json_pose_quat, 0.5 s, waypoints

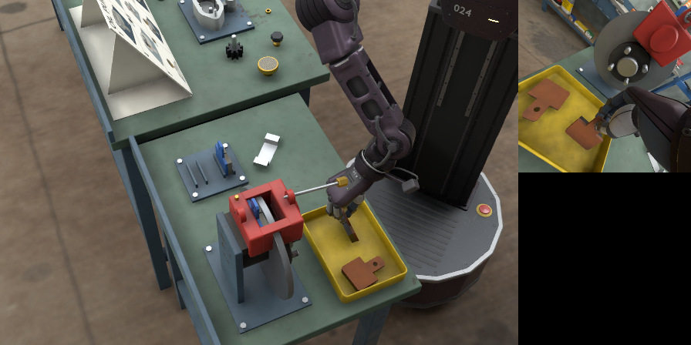R 524 -75 859, -5 4 -100, 79 -62 -6, 0, tips 13 34 105, 20 47 105, 6 46 106, -8 36 47, -18 35 43. Base. Camera 1209 114 1952, -51 -29 -81, -48 88 0
{"arm": {"position": [0.524, -0.075, 0.859], "rotation": [0.028, -0.899, -0.438, 0.015], "gripper": 0.000, "thumb": [0.013, 0.034, 0.105], "index": [0.020, 0.047, 0.105], "middle": [0.006, 0.046, 0.106], "ring": [-0.008, 0.036, 0.047], "little": [-0.018, 0.035, 0.043]}, "base": [0.000, 0.000, 0.000]}

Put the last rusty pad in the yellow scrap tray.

{"arm": {"position": [0.534, -0.083, 0.847], "rotation": [0.029, -0.898, -0.438, 0.018], "thumb": [0.015, 0.047, 0.100], "index": [0.018, 0.037, 0.101], "middle": [0.004, 0.036, 0.101], "ring": [-0.008, 0.035, 0.047]}}
